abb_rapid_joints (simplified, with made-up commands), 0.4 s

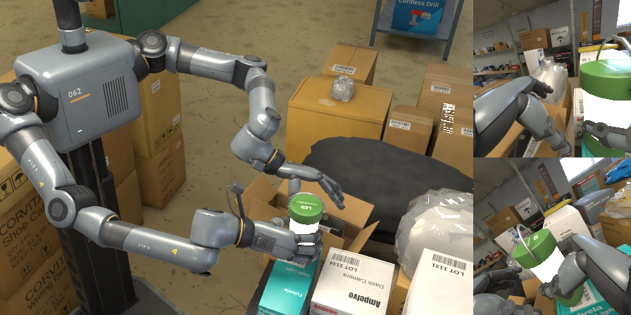R joints 53 13 -21 48 -99 34 -157, 762 80 1267, 7 92 -38, 100 -8 0, 49, tips 17 12 124, 26 76 125, 6 80 124, -16 86 121. L joints 66 50 -54 88 -156 78 -72, 733 161 1252, 53 -14 -83, -60 -76 -26, 96, tips 17 13 122, 29 -106 123, 6 -107 125, -18 -107 121. Torso joints 879. Camera 1165 -586 2030, -54 59 -60, 73 68 1
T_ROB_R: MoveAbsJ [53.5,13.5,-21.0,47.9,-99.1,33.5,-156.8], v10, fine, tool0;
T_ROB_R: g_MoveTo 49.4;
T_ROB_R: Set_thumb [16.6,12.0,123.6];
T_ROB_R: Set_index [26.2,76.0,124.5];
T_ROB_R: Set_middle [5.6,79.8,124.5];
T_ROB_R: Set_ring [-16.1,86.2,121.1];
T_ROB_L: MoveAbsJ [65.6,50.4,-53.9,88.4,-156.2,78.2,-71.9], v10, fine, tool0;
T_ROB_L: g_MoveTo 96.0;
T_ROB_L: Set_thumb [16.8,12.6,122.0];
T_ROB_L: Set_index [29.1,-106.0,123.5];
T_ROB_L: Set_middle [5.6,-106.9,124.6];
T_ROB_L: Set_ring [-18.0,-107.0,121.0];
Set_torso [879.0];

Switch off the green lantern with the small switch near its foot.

T_ROB_R: MoveAbsJ [53.4,13.5,-20.8,47.8,-98.9,33.6,-157.1], v10, fine, tool0;
T_ROB_R: g_MoveTo 33.8;
T_ROB_R: Set_thumb [18.6,45.0,116.6];
T_ROB_R: Set_index [24.2,56.0,120.5];
T_ROB_R: Set_middle [5.6,66.8,122.5];
T_ROB_R: Set_ring [-16.2,81.7,121.1];
T_ROB_L: MoveAbsJ [66.9,49.4,-56.0,86.8,-156.1,77.4,-70.7], v30, fine, tool0;
